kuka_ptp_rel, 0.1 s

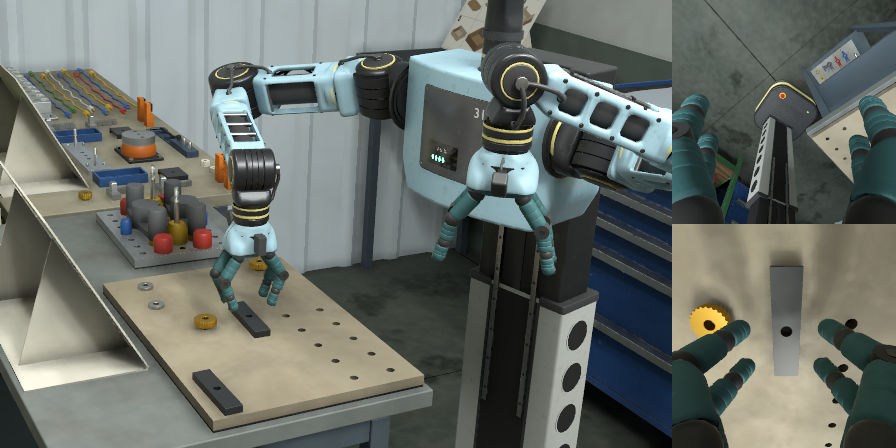R joints 73 65 -89 125 -105 81 78, 378 -221 68, 1 0 -100, -96 29 -1, 52, tips 18 -34 131, 19 34 131, -19 34 131, -19 -34 131. L joints 116 66 -91 102 106 -110 164, 433 317 334, 0 0 -100, 57 -82 0, 112, tips 19 66 131, 19 -66 131, -19 -66 131, -19 66 131. Torso joints 754. Base. Camera 1463 1096 831, -65 -67 -35, -73 68 5

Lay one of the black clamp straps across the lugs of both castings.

R: PTP_REL {A1 -0.59, A2 -0.10, A3 -0.43, A4 -0.16, A5 -0.77, A6 -0.63, A7 0.11}
R: GRIP(44.3)
R: SET_thumb({thumb_x -0.2, thumb_y 5.1, thumb_z 0.1})
R: SET_index({index_x 0.0, index_y -4.7, index_z 0.0})
R: SET_middle({middle_x 0.0, middle_y -4.9, middle_z -0.1})
R: SET_ring({ring_x 0.0, ring_y 5.1, ring_z -0.2})
